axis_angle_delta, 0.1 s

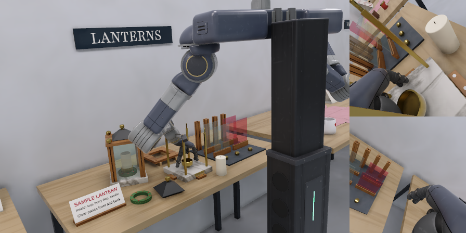R 305 -462 414, 0 0 -100, 100 0 0, 96, tips 15 -12 123, 24 105 124, 6 106 125, -10 40 66, -22 39 59. L 452 65 53, 9 2 -100, -15 99 1, 96, tips 16 12 123, 24 -105 125, 7 -106 125, -10 -41 64, -22 -40 57. Base. Camera -669 716 591, 86 -46 -23, -49 -87 -8

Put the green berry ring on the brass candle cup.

right position: 0.0 0.0 0.0; rotation: -0.98 -0.20 -0.02 0.1; thumb: 0.0 0.0 0.0; index: -0.1 0.0 0.0; middle: 0.0 0.0 0.0; ring: 0.0 0.0 0.0; little: 0.0 0.0 0.0
left position: 0.0 0.0 0.0; rotation: -0.39 -0.57 -0.72 0.1; thumb: 0.0 0.1 0.0; index: 0.0 -0.1 0.0; middle: 0.0 0.0 0.0; ring: 0.0 0.0 0.2; little: 0.1 0.1 0.2
base: 0.0 0.0 0.0
